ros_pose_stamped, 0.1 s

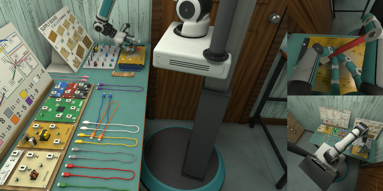R 425 -263 848, -73 -33 -61, 27 68 -69, 8, tips 0 -13 145, 89 -29 145, 5 10 145, -7 10 145, -90 -30 145. Base. Camera -31 914 1461, 24 -74 -62, -95 -32 1
pose: {position: {x: 0.4250, y: -0.2631, z: 0.8483}, orientation: {x: -0.272, y: -0.854, z: 0.296, w: 0.330}}
gripper: {position: 0.0084}
thumb: {thumb_x: 0.0000, thumb_y: -0.0131, thumb_z: 0.1451}
index: {index_x: 0.0891, index_y: -0.0290, index_z: 0.1448}
middle: {middle_x: 0.0053, middle_y: 0.0105, middle_z: 0.1447}
ring: {ring_x: -0.0068, ring_y: 0.0096, ring_z: 0.1448}
little: {little_x: -0.0902, little_y: -0.0297, little_z: 0.1448}
base: {forward: 0.0000, left: 0.0000, turn_left: 0.000}

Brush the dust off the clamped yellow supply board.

pose: {position: {x: 0.4235, y: -0.2556, z: 0.8436}, orientation: {x: -0.270, y: -0.853, z: 0.301, w: 0.329}}
gripper: {position: 0.0138}
thumb: {thumb_x: 0.0000, thumb_y: 0.0160, thumb_z: 0.1220}
index: {index_x: 0.0890, index_y: -0.0290, index_z: 0.1448}
middle: {middle_x: -0.0037, middle_y: -0.0145, middle_z: 0.1257}
ring: {ring_x: 0.0053, ring_y: -0.0133, ring_z: 0.1261}
little: {little_x: -0.0898, little_y: -0.0294, little_z: 0.1451}
